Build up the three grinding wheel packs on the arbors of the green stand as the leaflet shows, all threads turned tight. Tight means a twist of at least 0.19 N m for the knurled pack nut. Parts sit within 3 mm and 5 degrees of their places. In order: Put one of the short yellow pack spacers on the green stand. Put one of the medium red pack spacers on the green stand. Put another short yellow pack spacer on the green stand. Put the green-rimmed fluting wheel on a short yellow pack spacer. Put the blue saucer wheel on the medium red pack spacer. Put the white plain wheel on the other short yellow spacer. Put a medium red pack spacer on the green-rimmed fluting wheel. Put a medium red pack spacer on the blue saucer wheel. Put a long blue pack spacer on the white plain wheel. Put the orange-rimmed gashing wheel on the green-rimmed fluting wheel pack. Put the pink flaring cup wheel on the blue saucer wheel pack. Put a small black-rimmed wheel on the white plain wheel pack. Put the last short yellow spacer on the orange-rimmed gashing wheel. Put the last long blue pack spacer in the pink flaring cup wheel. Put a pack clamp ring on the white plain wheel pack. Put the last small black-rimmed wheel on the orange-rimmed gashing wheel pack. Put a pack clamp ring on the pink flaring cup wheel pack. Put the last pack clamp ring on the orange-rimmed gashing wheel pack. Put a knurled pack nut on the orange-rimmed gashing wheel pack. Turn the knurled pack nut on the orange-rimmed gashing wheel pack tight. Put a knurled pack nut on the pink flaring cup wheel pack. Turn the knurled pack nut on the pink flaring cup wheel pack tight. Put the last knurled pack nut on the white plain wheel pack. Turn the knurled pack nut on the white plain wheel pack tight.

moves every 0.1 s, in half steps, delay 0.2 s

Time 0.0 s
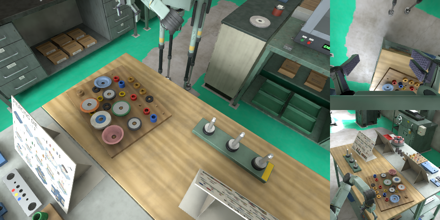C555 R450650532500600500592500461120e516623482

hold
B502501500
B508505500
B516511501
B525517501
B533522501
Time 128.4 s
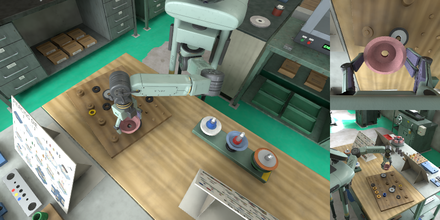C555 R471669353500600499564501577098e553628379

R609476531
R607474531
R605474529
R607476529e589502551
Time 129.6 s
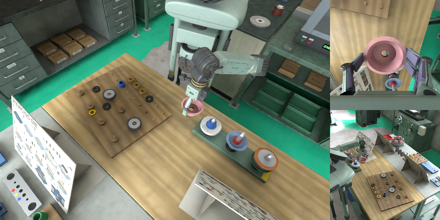C555 R541654367500600500564500577098e610630409

R601498450e521506531
R596498441e512502520
R594500439e507506507
R594500439e502500504
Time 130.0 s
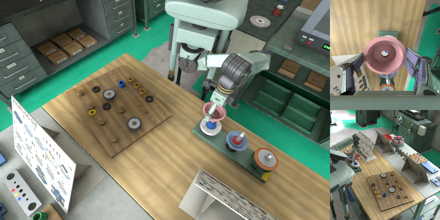C555 R563653359500600501564500577098e617631419

R594502439e498498500
R588500442e495502489
R568500454e495504487
R544502469
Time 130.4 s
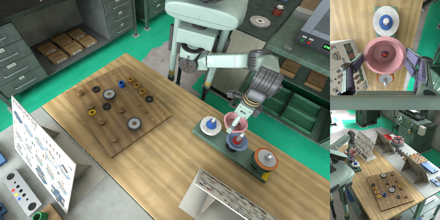C555 R583653346500600501564500577098e618631419

R522500485
R507500493
hold
hold
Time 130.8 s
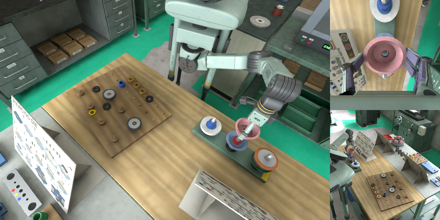C555 R592653340500600500564500577098e617632417

R500512500
R500524500e505502509
R500528498e507500513
R498530500e506498515
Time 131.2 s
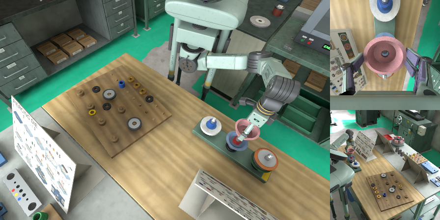C555 R592655340501600500564500577098e617632417

R500542500e510508513
R500554500e515522510
R500550500500500502500e515524508
R500534500
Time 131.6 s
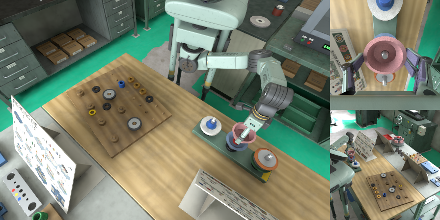C555 R592663340501600500564500577098e618633420

R500516500
hold
hold
R500500500500500500514
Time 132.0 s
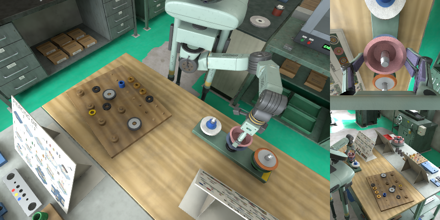C555 R591670340500600500564500577098e621637421

hold
hold
hold
hold
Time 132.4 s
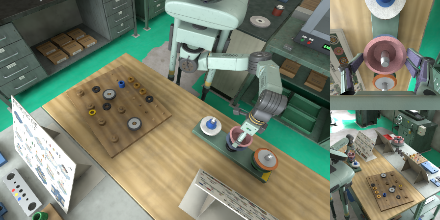C555 R591670340500600500564500577106e621637421

hold
R500496500
R500476500
R496454502
R483438510
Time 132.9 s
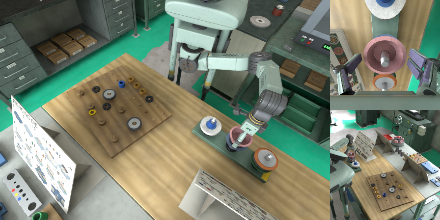C555 R592670340500600500564500577112e621637421

R467434524500500500479e486476496
R441454539e496496498
R417482555e503502504
R408500560
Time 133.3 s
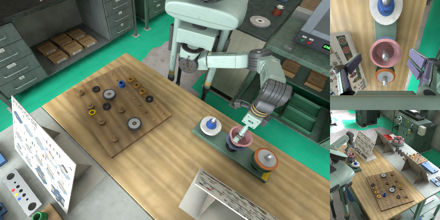C555 R588658342500600500564500577112e618631420

R406502561e500502498
R406502561e495500491
R404502561e490494487
R404504559e486496478
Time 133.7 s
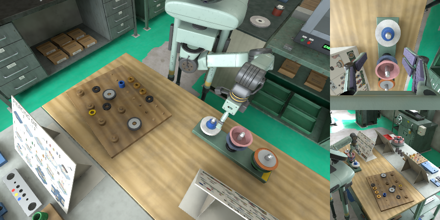C555 R569655354500600499564501577091e618631421

R403508557e481496472
R401512555e474494463
R399514552
R398518548e459488453
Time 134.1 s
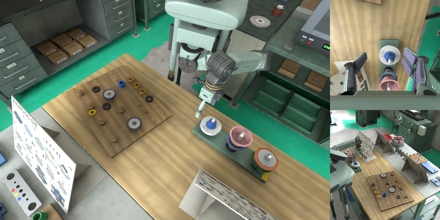C555 R549656367500600499564501577091e616630417

R396522544e451500440
R397526538e445496441
R397528536
R399528538e432490444
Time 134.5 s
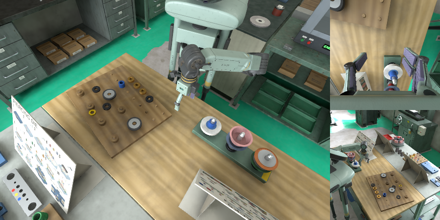C555 R527660378501600499564500577091e607628407

R395528538e421500434
R395528536e414512431
R397528536e407514436
R397528536e400518440
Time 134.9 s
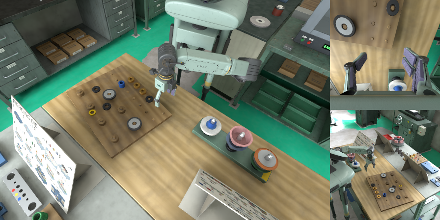C555 R502666387501600499564500577091e587626391

R397528536e394518447
R397530538e394512459
R397528536e385522464
R395528538e384522472
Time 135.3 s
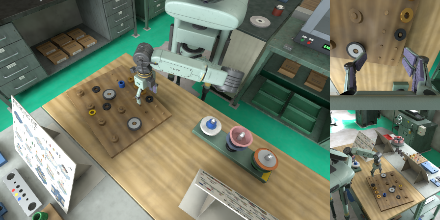C555 R483671394501600500564500577091e570628382

R397530536
R397528536
R397528536
R399528536
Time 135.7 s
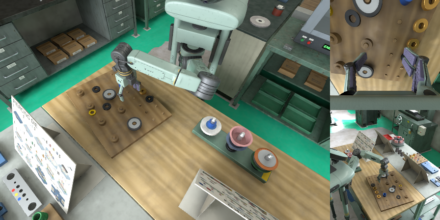C555 R458678403501600500564500577091e540631377

R405526533
R422522527
R445516520
R469510510
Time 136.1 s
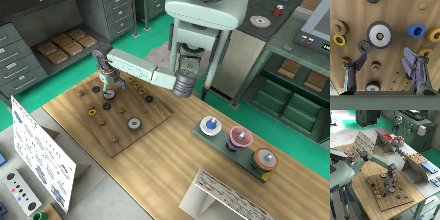C555 R439683410501600500564500577091e524631379

R483506504
hold
hold
R500500500500500500500
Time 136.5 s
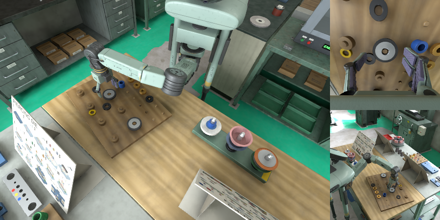C555 R431685413500600500564500577091e516633382

hold
R500504500
R500518500
R502532500
R502536500
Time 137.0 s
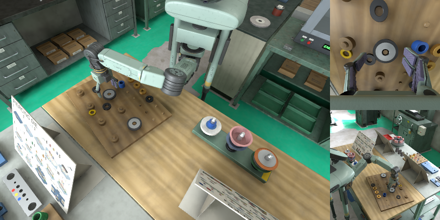C555 R431686413500600500564500577091e515633382

R502532502
R500518500
R500506500
R500500500
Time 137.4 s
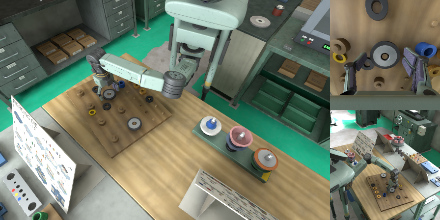C555 R431693413500600500564500577091e515636380

R500500500500500500470
hold
hold
hold
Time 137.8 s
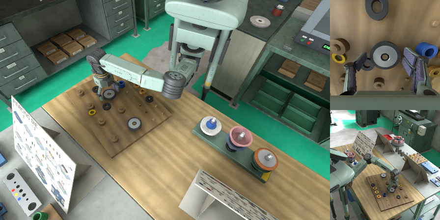C555 R431693413500600500564500577087e515636380

hold
hold
hold
hold
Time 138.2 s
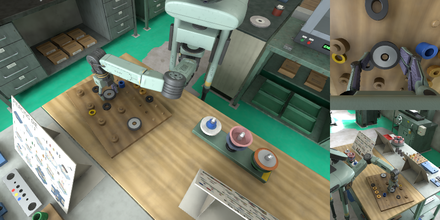C555 R431693413500600500564500577074e515636380

hold
hold
R500478500
R502456498
R515436494
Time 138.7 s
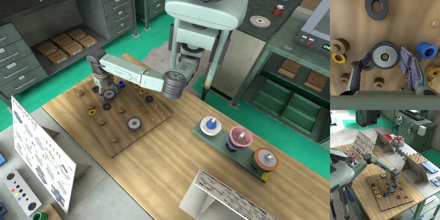C555 R431693413500600500564500577074e515636380

R531430490
R561444479e551506482
R584466470e572524470
R593482465
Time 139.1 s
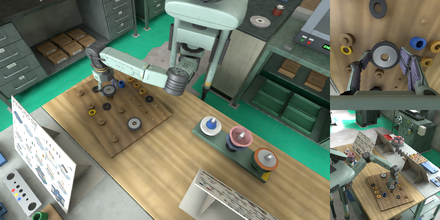C555 R434681412500600500564501577074e519631381

R597486465
R599486465
R599488465e605496500
R601488464e606498507
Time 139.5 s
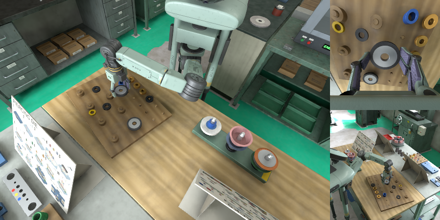C555 R456675404499600499564501577074e543634375

R601486464e604508510
R599486465
R601486464
R599486464e599510528
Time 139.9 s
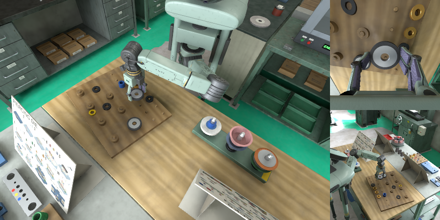C555 R475672397499600499564501577074e560635377

R599488464e601494544
R599486465e600490554
R599486465e595488564
R597486465e587490565
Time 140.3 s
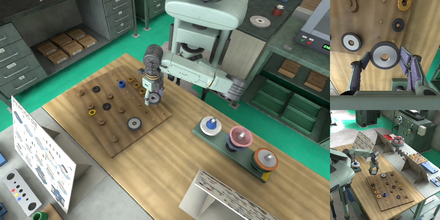C555 R497669389499600500564501577074e583637383

R597486465e579492568
R597486463e570494569
R601488462e564492574
R597490463e554494569
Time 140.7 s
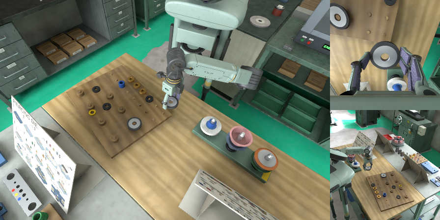C555 R518666381499600500564501577074e602635397

R597490461e546490570
R595492461e537490563
R598494457e532500552
R592498459e524494549
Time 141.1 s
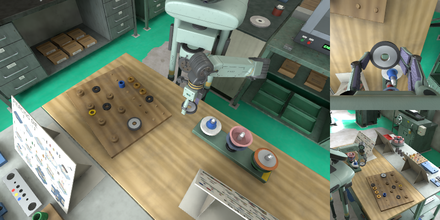C555 R542664372500600500564500577074e617634416

R587500460e517494540
R566498470e511500524
R545500479
R522500488
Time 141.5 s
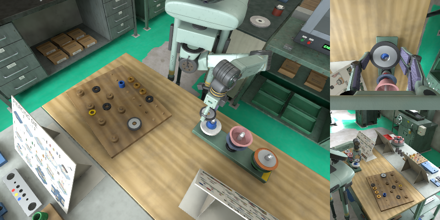C555 R559663364500600500564500577074e621634423

hold
R498500500
hold
hold
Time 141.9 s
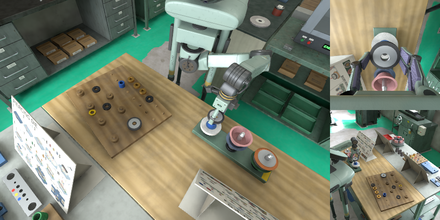C555 R566663361500600500564500577074e622635424

hold
R500510500
R500522500
R500526500
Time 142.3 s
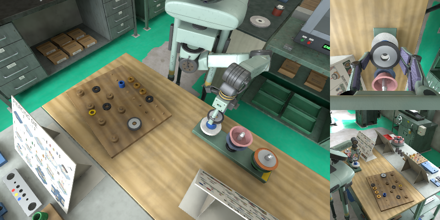C555 R565664361500600500564500577074e622635424

R500522500
R500520500
R500520500
R500520500
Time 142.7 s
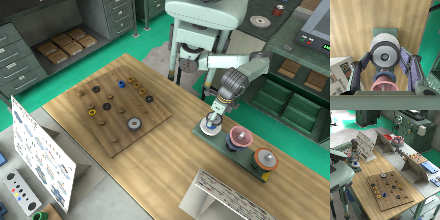C555 R565669361500600500564500577074e623637424

R500518500
R500510500
hold
hold
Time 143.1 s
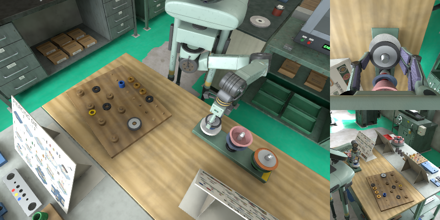C555 R565673361500600500564500577074e624640424

R500500500500500500513
hold
hold
hold
hold
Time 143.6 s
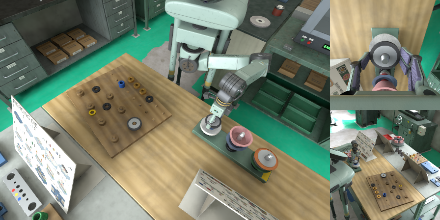C555 R565673361500600500564500577078e624640424

hold
R500496500
R500478500
R496456502
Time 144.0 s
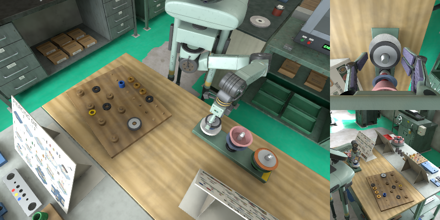C555 R565673361500600500564500577087e624640424

R472448513500502500500
R445452526500506500465
R419472535500510500500e474464481
R405492537502512500500e470474468
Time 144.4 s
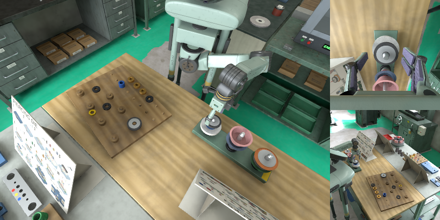C555 R562664363500600500564500576087e622636424

R395504536502512500500e466488450
R392510531500512500500
R394512524500512500500e452494434
R393516519502512502500
